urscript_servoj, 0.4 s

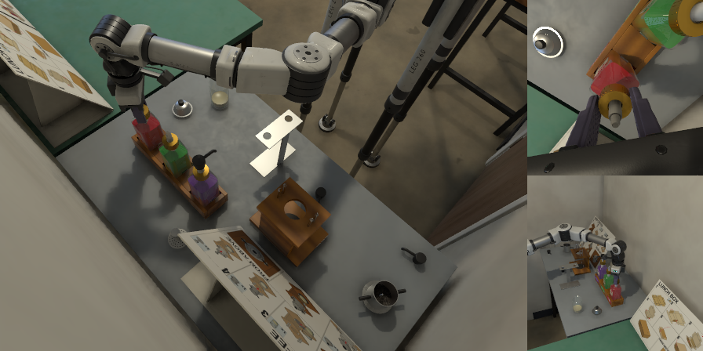R joints -17 100 91 77 80 91 -20, 801 -221 166, 1 0 -100, 64 77 1, 35. Torso joints 629. Base. Camera 1008 329 899, -36 -27 -89, -69 72 6
servoj([-0.3004, 1.7535, 1.5885, 1.3433, 1.3968, 1.5954, -0.3492])
rq_move(175)
set_torso([0.629])
set_base([0.000, 0.000, 0.0000])

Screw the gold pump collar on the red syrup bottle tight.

servoj([-0.2971, 1.7287, 1.5609, 1.3429, 1.4319, 1.6202, 0.5145])
rq_move(255)
set_base([0.000, 0.000, 0.0001])
